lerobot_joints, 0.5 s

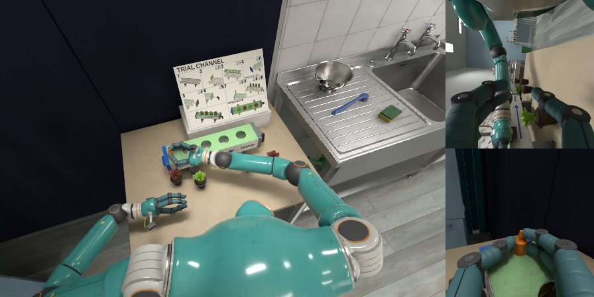R joints 71 13 -72 72 -141 -6 -75, 496 274 144, 28 96 -4, 95 -27 13, 9, tips 0 -13 143, 12 11 146, -12 14 146. L joints -15 67 -3 118 -31 58 82, 266 219 127, 15 -98 -11, -8 10 -99, 34, tips 0 26 146, 12 -25 147, -12 -25 147. Torso joints 480. Base. Camera -73 67 933, 59 -2 -81, -6 -100 -2
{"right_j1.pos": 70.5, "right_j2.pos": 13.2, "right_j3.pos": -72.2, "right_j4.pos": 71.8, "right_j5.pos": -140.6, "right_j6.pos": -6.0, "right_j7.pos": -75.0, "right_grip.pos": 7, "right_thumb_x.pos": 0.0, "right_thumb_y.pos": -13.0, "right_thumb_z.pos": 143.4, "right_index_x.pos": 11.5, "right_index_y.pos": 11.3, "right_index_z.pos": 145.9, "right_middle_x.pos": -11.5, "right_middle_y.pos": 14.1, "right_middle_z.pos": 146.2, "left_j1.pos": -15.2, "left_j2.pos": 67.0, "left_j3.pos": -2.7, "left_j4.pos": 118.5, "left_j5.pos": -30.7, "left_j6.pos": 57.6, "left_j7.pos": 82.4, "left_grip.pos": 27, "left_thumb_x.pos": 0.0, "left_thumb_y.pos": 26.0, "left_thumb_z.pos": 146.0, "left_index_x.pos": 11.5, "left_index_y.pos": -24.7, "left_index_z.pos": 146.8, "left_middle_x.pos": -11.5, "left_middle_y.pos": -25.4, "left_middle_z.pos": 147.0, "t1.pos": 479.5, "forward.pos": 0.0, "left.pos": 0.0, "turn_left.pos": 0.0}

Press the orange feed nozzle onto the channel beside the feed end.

{"right_j1.pos": 70.9, "right_j2.pos": 13.5, "right_j3.pos": -72.2, "right_j4.pos": 72.3, "right_j5.pos": -140.4, "right_j6.pos": -5.1, "right_j7.pos": -74.9, "right_grip.pos": 0, "right_thumb_x.pos": 0.0, "right_thumb_y.pos": 22.6, "right_thumb_z.pos": 118.9, "right_index_x.pos": 11.5, "right_index_y.pos": -19.1, "right_index_z.pos": 128.1, "right_middle_x.pos": -11.5, "right_middle_y.pos": -18.3, "right_middle_z.pos": 128.1, "left_j1.pos": -15.2, "left_j2.pos": 66.9, "left_j3.pos": -2.9, "left_j4.pos": 118.3, "left_j5.pos": -30.8, "left_j6.pos": 57.6, "left_j7.pos": 82.5, "left_grip.pos": 27, "left_thumb_x.pos": 0.0, "left_thumb_y.pos": 25.9, "left_thumb_z.pos": 146.0, "left_index_x.pos": 11.5, "left_index_y.pos": -24.2, "left_index_z.pos": 146.6, "left_middle_x.pos": -11.5, "left_middle_y.pos": -26.4, "left_middle_z.pos": 146.9, "t1.pos": 479.7, "forward.pos": 0.0, "left.pos": -0.2, "turn_left.pos": 0.0}
